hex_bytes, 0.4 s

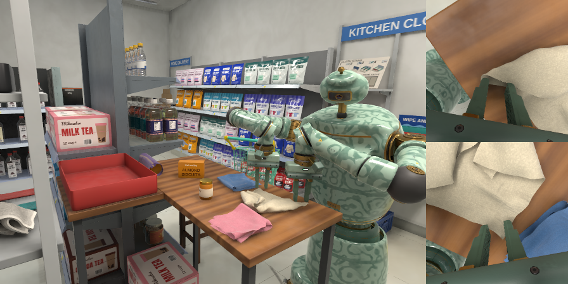R 185 342 902, -1 100 0, -99 -1 14, 22. L 302 353 812, 0 100 -1, -100 0 9, 25. Base. Camera 374, 0 20 98, 100 -2 0

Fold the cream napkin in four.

80183082C8037FE79FB337D67FD80080380079EC4F800800800
